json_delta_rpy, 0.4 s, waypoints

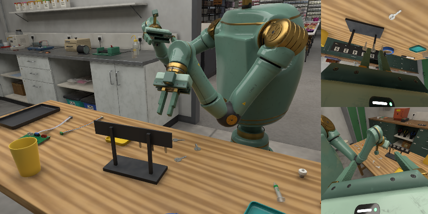R 411 -39 327, -5 96 -27, 98 10 18, 110. L 490 282 161, 42 52 -74, -78 62 -1, 22. Camera 646 957 436, -19 -92 -35, -97 22 -4

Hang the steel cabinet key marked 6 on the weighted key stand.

{"done": true}
